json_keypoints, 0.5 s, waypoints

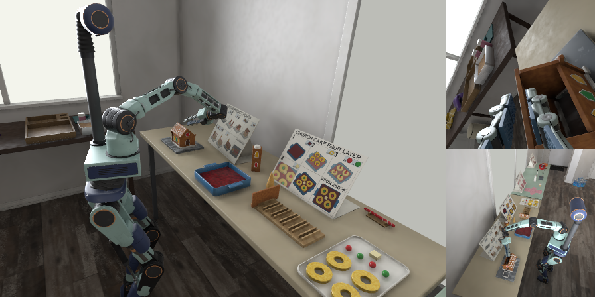R 418 512 175, -61 68 -41, 68 18 -71, 18. Base. Camera 111 -1244 731, 28 88 -38, 96 -29 3
{"arm": {"points": [490.7, 430.4, 224.1, 405.0, 508.9, 188.6, 431.0, 515.8, 161.6]}, "base": [0.0, 0.0, 0.000]}

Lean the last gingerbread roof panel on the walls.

{"arm": {"points": [526.6, 287.0, 223.4, 440.6, 366.4, 189.6, 470.1, 373.6, 158.9]}, "base": [-0.1, 0.1, 0.000]}
